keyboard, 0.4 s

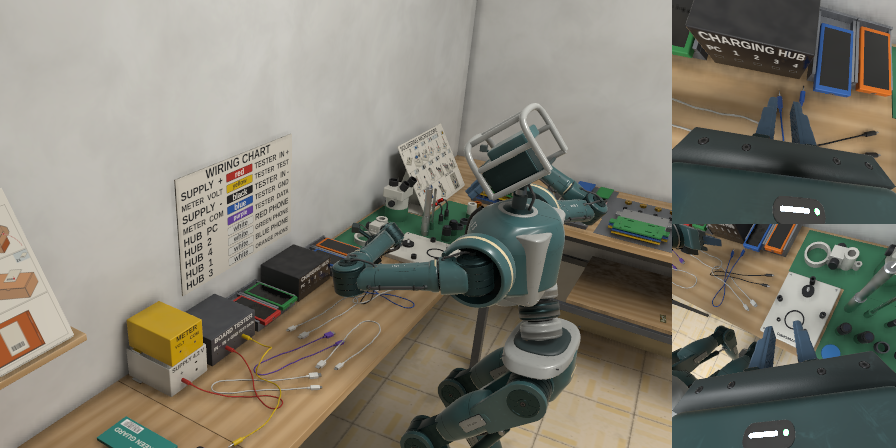R 491 828 2045, -67 74 -5, -7 0 100, 26. L 83 997 1803, -55 75 37, 56 1 83, 20. Base. Camera 1087, 2 43 90, 100 -4 0

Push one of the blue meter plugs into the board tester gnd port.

L> d15 f28 w34
